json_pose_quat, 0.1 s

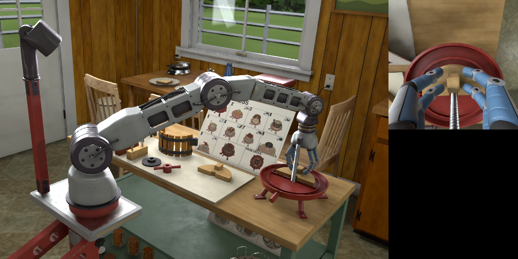R 935 -423 110, 1 -1 -100, 0 -100 1, 36, tips 18 -26 147, 18 26 146, -18 27 146, -18 -26 146. Base. Camera -367 -949 759, 72 59 -36, 64 -77 4
{"arm": {"position": [0.935, -0.423, 0.110], "rotation": [0.003, 1.000, 0.002, 0.006], "gripper": 0.036, "thumb": [0.018, -0.026, 0.147], "index": [0.018, 0.026, 0.146], "middle": [-0.018, 0.027, 0.146], "ring": [-0.018, -0.026, 0.146]}, "base": [0.000, 0.000, 0.000]}

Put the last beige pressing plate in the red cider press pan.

{"arm": {"position": [0.935, -0.422, 0.133], "middle": [-0.018, 0.027, 0.147]}}
